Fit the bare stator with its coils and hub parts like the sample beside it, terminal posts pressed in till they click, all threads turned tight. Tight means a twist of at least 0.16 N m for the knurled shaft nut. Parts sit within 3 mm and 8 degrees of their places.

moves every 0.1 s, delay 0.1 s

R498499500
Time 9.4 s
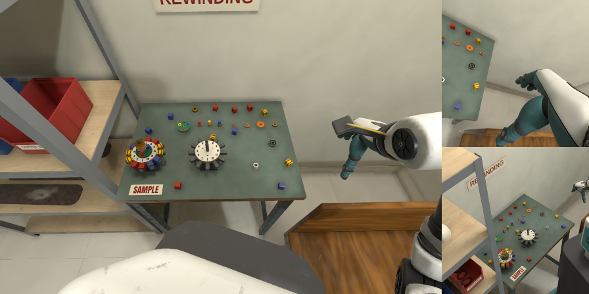C556 R573604313500600500532500595096t515488623i521606624m504606625r487607622l472604602e592613243 E518555

R498496500
R499489500e502489498
R499482500e502481496
R499479500e501478495
R498487500e501485495
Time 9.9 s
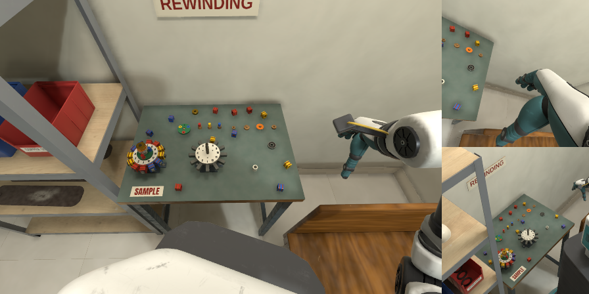C556 R573603314499600500532500595096t515488623i521606624m504606625r487607622l472604602e592613244 E518555

R498495500
hold
hold
hold
hold
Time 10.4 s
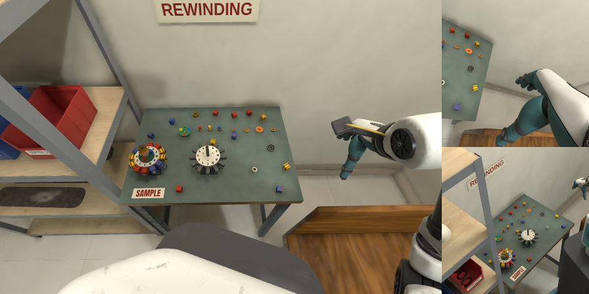C556 R573604314499600500532500595096t515488623i521606624m504606625r487607622l472604602e592613244 E518555

B500500501
B500500506
B499499515
B498499524
B498498533
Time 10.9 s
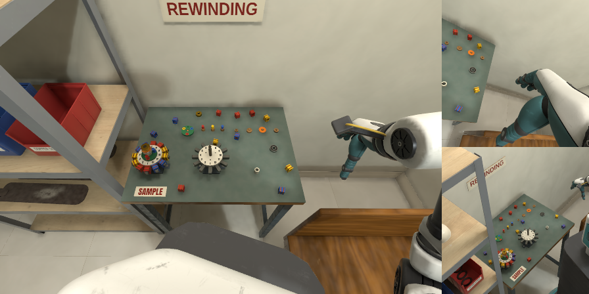C556 R573604314499600500532500595096t515488623i521606624m504606625r487607622l472604602e592613244 E518555

B498498542
B498498550
B497497557
B496497564
B496497569
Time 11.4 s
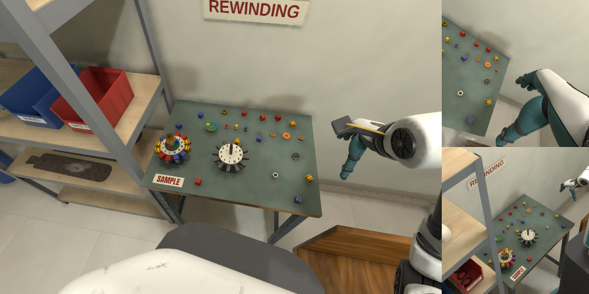C556 R573604314499600500532500595096t515488623i521606624m504606625r487607622l472604602e591613244 E518555

B496496573
B496496577
B496496579
B496496580
B496496580
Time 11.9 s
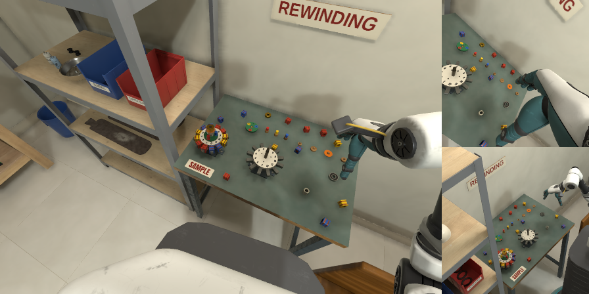C556 R573604314499600500532500595096t515488623i521606624m504606625r487607622l472604602e592613244 E518555

B496496579
B496496577
B496497574
B496497570
B497497565
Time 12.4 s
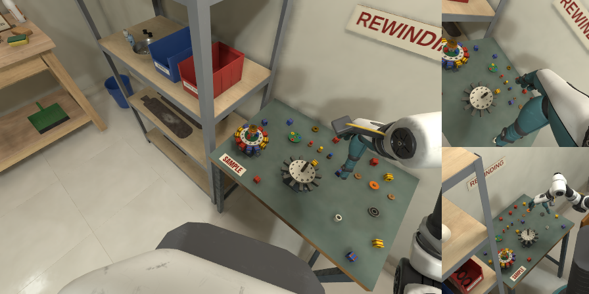C556 R573604314499600500532500595096t515488623i521606624m504606625r487607622l472604602e592613242 E518555

B497497558
B497497552
B498498544
B498499536
B498499527
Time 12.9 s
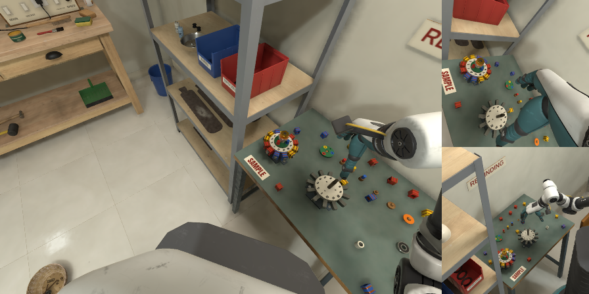C556 R573604314499600500532500595096t515488623i521606624m504606625r487607622l472604602e591613243 E518555

B499499518
B500499508
hold
hold
hold
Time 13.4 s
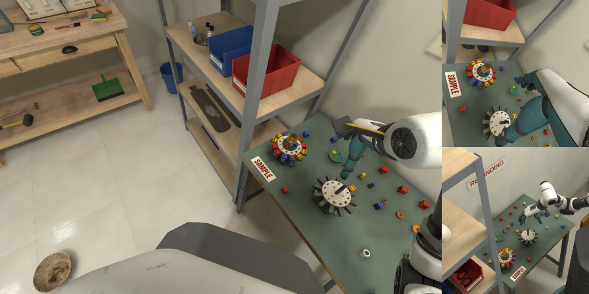C556 R573604314499600500532500595096t515488623i521606624m504606625r487607622l472604602e592613244 E518555

hold
E496500
E477500
E447500
E413500
E389500
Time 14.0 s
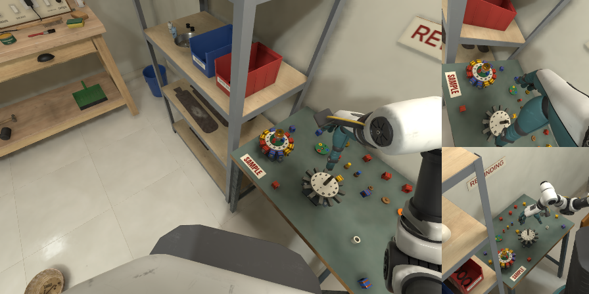C556 R561604323499600500519500598096t515488623i521606624m504606625r487607622l472604602e589613256 E510555

E381500
E391500
E416500
E450500
hold
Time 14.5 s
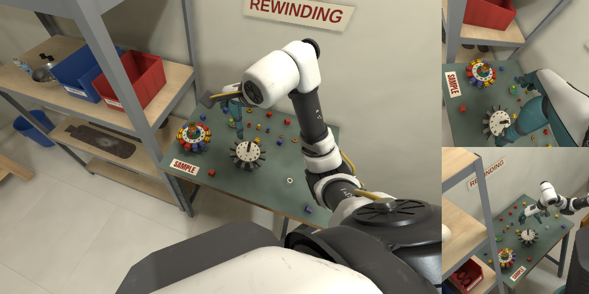C556 R500604342500600500462500592096t515488623i521606624m504606625r487607622l472604602e560613302 E477555

hold
hold
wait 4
Ri499500500m500490500r500497501
Ri497500500m500466493r500476499l501488505
Ri495500500m501445471r501442481l504457504
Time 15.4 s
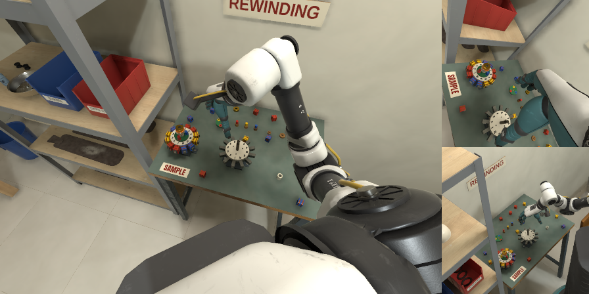C556 R497604342500600499459500591096t515488623i521606624m504604625r487606622l472604602e558613304 E475555

Ri495500500m502450457r502440455l507437481
Rm502472461r503461449l506449456
Rm501491479r502489464l503477457
Rm501497492l500498474
Rm500500494r500500495l500501494
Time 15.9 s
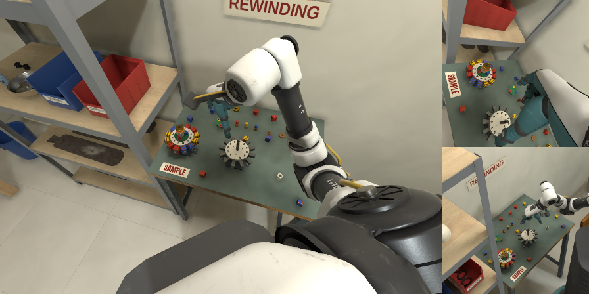C556 R497604342500600500459500591072t515488623i515605624m506543579r490540570l479538565e558613304 E475555

Rl501500498
Rr500500498l501500498
R498499498r500500499
R497499498499500501500
R496500497498500503500
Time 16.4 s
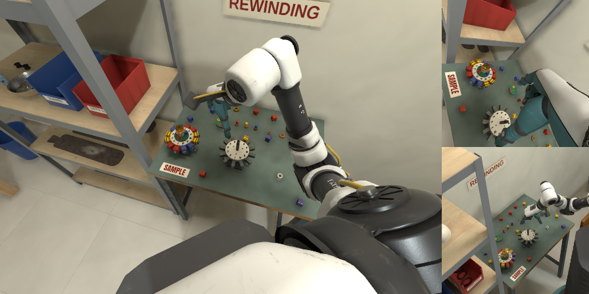C556 R497604342499600499459500591072t515488623i515605624m506544574r490540566l479539560e557613304 E475555

R495500496498500504500
R494500494497499505500
R492500493496499506500
R491500492495500507500
R490500491494500508500
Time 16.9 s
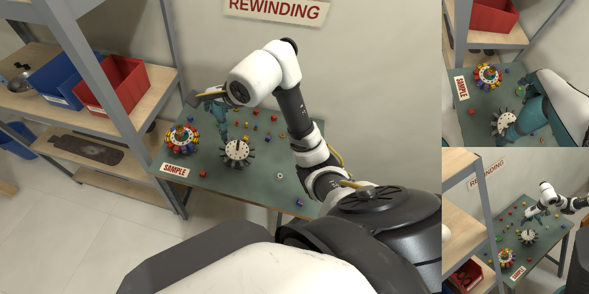C556 R494605340491599493458502591072t515488623i515605624m506544574r490540566l479539560e559613303 E475555

R490500489493500509500
R489499488491500510500
R488498487490500511500
R488497486488501512500
R488496484487501513500
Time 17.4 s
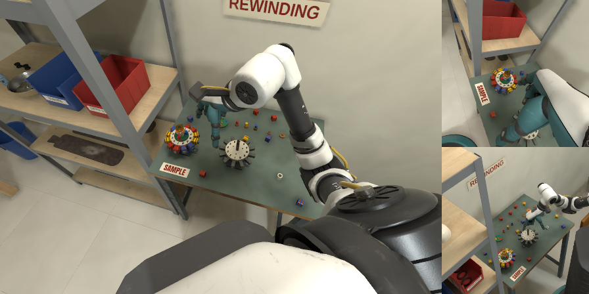C556 R488604334473594479458508590072t515488623i515605624m506544574r490540566l479539560e563614301 E475555

R488494483485502514500
R488491482483502515500
R489489482481503515500
R490486483479504515500
R490483484476504516500
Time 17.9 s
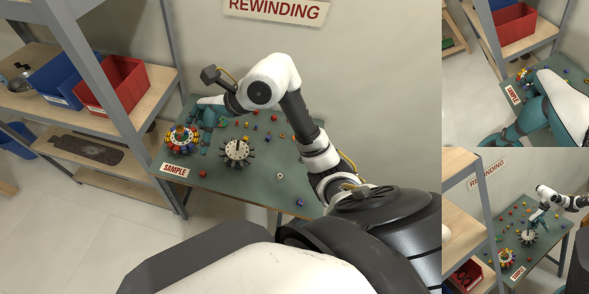C556 R482601325451576457458522588072t515488623i515605624m506544574r490540566l479539560e567614298 E475555

R492480485474505516500
R494477488472506516500
R496474491469506516500
R499471495467507516500
R501469499465508516500
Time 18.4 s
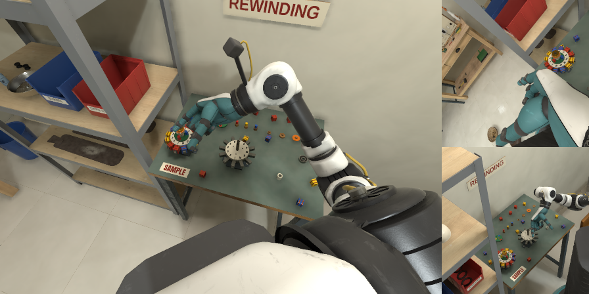C556 R477586317428525436455553572072t515488623i515605624m506544574r490540566l479539560e573613294 E475555

R504468505463508515500
R507468511460507515500
R510468518458508515500
R513470524456508514500
R516473531454507514500
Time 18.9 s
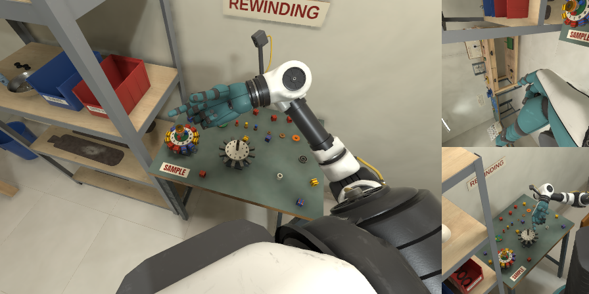C556 R481569322420467449445576536072t515488623i515605624m506544574r490540566l479539560e578612291 E475555

R519477538452507515500
R523483544451507514500
R526489548449506515500
R528496550449506516500
R529502551448505517500
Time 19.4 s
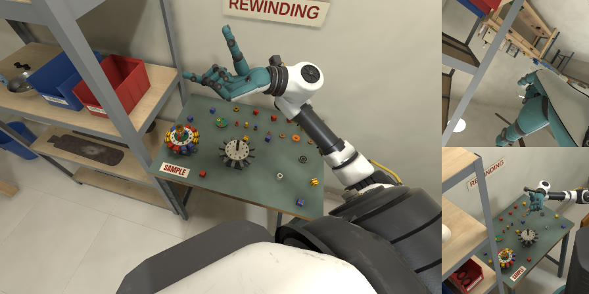C556 R495557349435426518425560473072t515488623i515605624m506544574r490540566l479539560e586609286 E475555

R530506550446502519500
R527510545445500523500
R523512538445497526500
R518514530447494529500
R512516523448491531500
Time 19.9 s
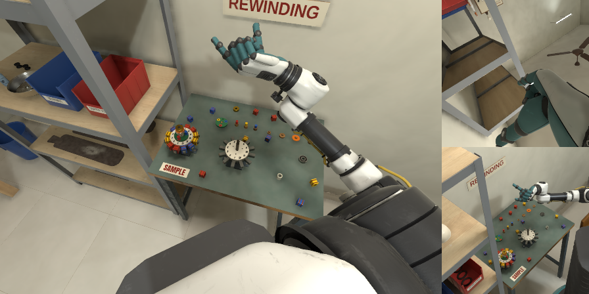C556 R511564375459458581417482448072t515488623i515605624m506544574r490540566l479539560e588609282 E475555

R506518517450489532500
R502519513451487533500
R498520511451486533500
R494522509451486533500
R489524507450486533500
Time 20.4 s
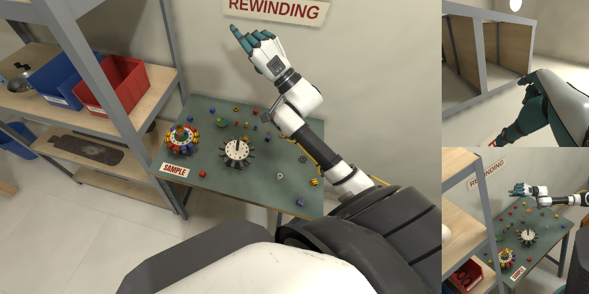C556 R514577384447512584462408489072t515488623i515605624m506544574r490540566l479539560e583614279 E475555

R484525504451485530500
R480524501454486525500
R478521498459488517500
R480518496467491507500
R483516494475492498500
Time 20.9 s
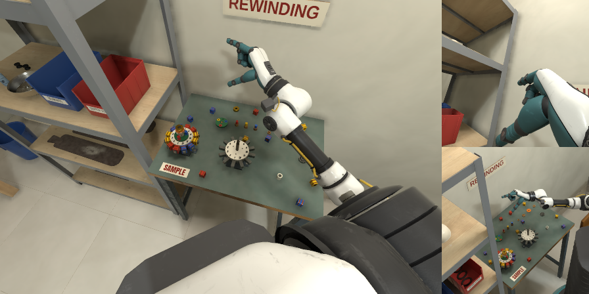C556 R504590383419537546498420560072t515488623i515605624m506544574r490540566l479539560e579617280 E475555

R487514493483494490500
R492513493489495484500
R497513494494495480500
R501512494497495478500
R504510494499495478500
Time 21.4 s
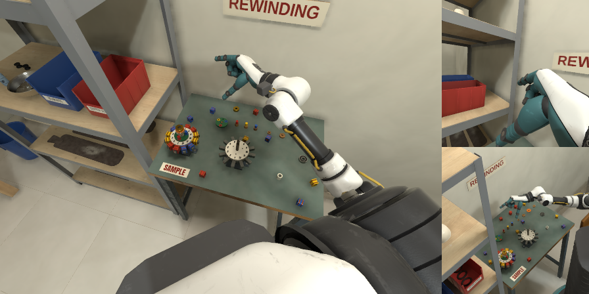C556 R500600379428564526475441576072t515488623i515605624m506544574r490540566l479539560e580614285 E475555

R507509494499495478500
R509508493499495479500
R510507493499495480500
R512506493499495480500
R513505493499495481500
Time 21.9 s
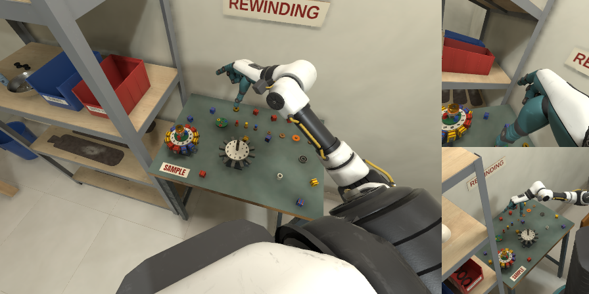C556 R506606376455587519448457574072t515488623i515605624m506544574r490540566l479539560e582609290 E475555

R513504493499495483500
R513502493499495484500
R513501493499495485500
R513501493499496486500
R513500493499496487500
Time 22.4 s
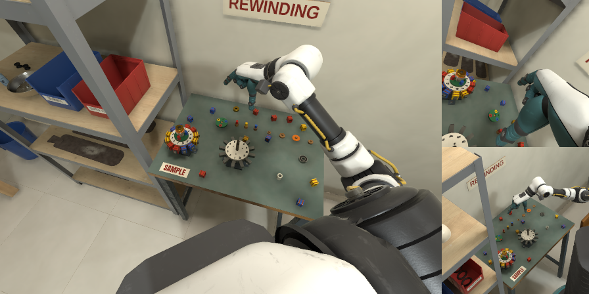C556 R514609372479597515433475570072t515488623i515605624m506544574r490540566l479539560e583606293 E475555

R511499494499497489500
R510499494499497490500
R509499495499497491500
R508498495499497492500
R507498496499498494500
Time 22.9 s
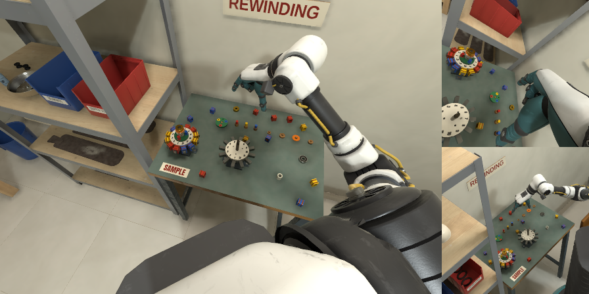C556 R521609369498599512425491566072t515488623i515605624m506544574r490540566l479539560e584604295 E475555

R506498497499499495500
R504498497500499496500
R502498498500499497500
hold
hold
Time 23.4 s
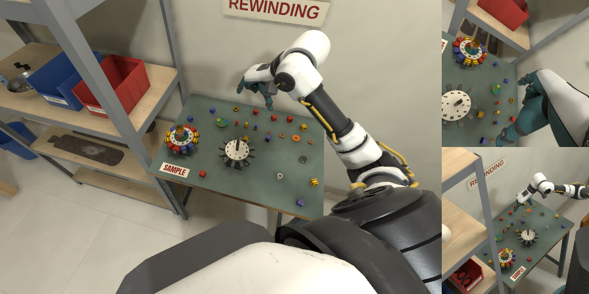C556 R525609368506599511423498564072t515488623i515605624m506544574r490540566l479539560e585602296 E475555

hold
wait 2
R497498499
hold
hold
R499498499
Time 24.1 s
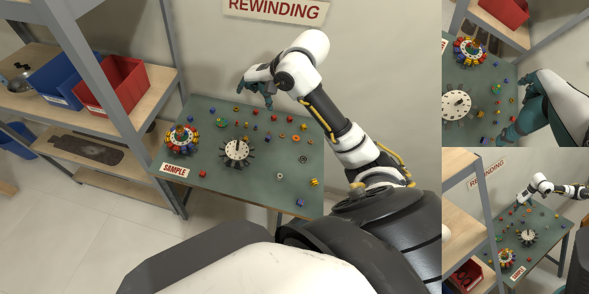C556 R525609368507599511423498564072t515488623i515605624m506544574r490540566l479539560e584603297 E475555

hold
hold
hold
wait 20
R499499500500501500500t500501501i500498501
R504502505498507501500t500512502i500483502
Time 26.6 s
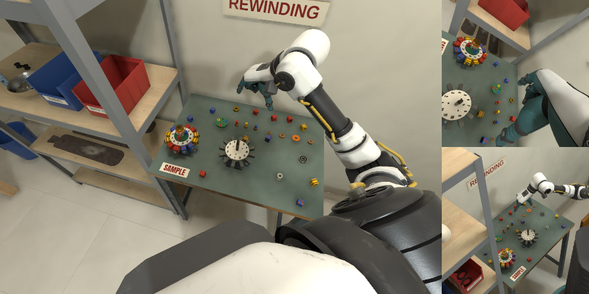C556 R525609368507599511423498564072t515488623i515605624m506544574r490540566l479539560e584603296 E475555

R510505511496515502500t500512501
R517509517494524504500t500513501i500487500
R522513521493530506500t500508500i500491499
R527515522493533507500i500489500
R528515522494533506500t500503498i500488500
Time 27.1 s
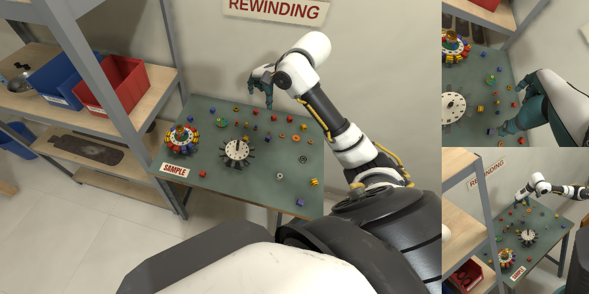C556 R533614375501600499453501588046t515504626i515585625m506544574r490540566l479539560e584603296 E475555

R530515521495534506500t500508499i500488500
R530516519496534506500t500511500i500495500
R533517518498534505500t500511500i500495500
R534517517499534505500t500511500i500497500
R536517516500535505500t500510500
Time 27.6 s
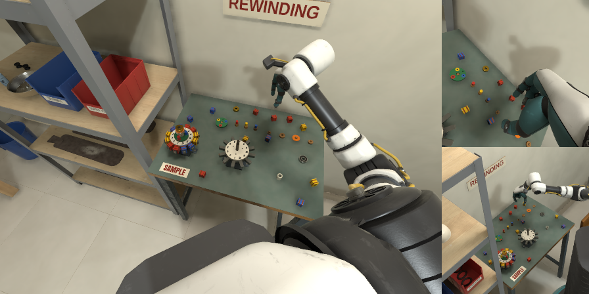C556 R548622385488599495506506600030t515514624i515573625m506544574r490540566l479539560e584604295 E475555

R537518515501535505500t501513498i502485497m500500499r500500499l500500499
R539520513503535504500t500502500i500499500m500500501r499500500
R541522511504535503500t501513497i501487497m500500499r500500499
R543524509505534503500t499498501i498507501m500500501r500500501
R544527508506534502500i499505501
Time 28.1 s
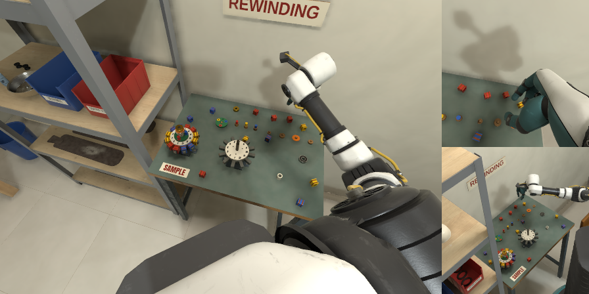C556 R571635394479597510569507572009t516529623i516562624m506544574r490540565l479539559e582606294 E475555

R545533505508533501500
R541539502508531500500l500500501
R534547498507525499500
R522551496506517498500
R510548494503509498500
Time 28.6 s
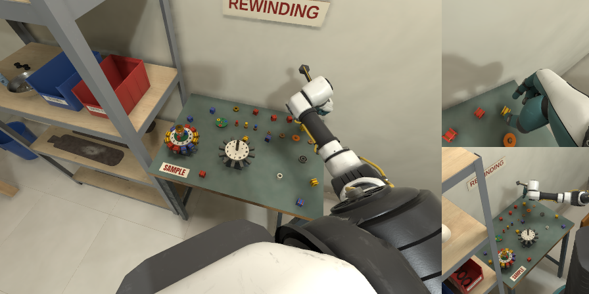C556 R591653396488595530595503531017t515524624i515569625m506544574r490540566l479539560e577611292 E475555

R501537494
R497519496
hold
hold
hold
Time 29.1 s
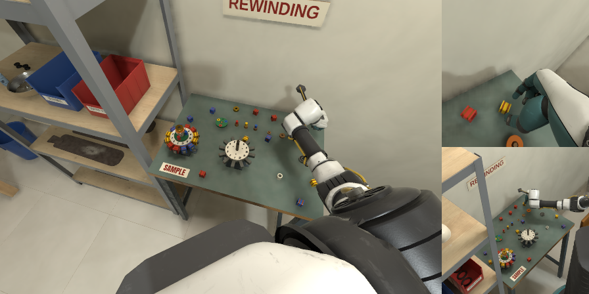C556 R594669395492594533597500524017t515524624i515569625m506544574r490540567l479539560e571616291 E475555

hold
R500498500
R500497500
hold
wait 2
R502507502500502500500
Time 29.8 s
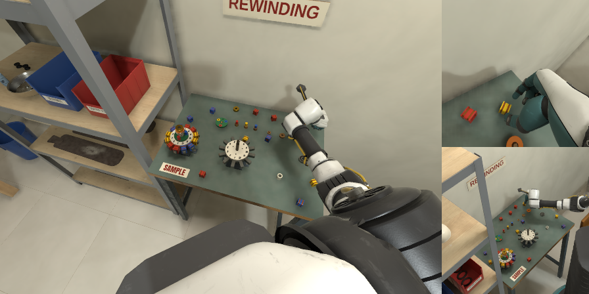C556 R594669395492594533597500524017t515524624i515569625m506544574r490540567l479539560e571616292 E475555

R504515505500503500500t500502500i500498500
R502518504i500499500
R500515502501501500500t500506500i500495500
R500509500i500495500
R500505499t500505500i500495500
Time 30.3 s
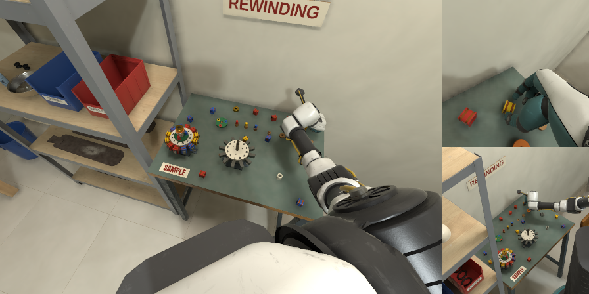C556 R596676396493594533598500521014t515527625i515568626m506544574r490540567l479539560e566616295 E475555

Rt500505500i500494500
Rt500501500i500498500
R499498499t501506498i501493498m500500499r500500499l500500499
R499498499t501513495i502487495m500500497r500500497l501500497
R499495499t502518494i503483494
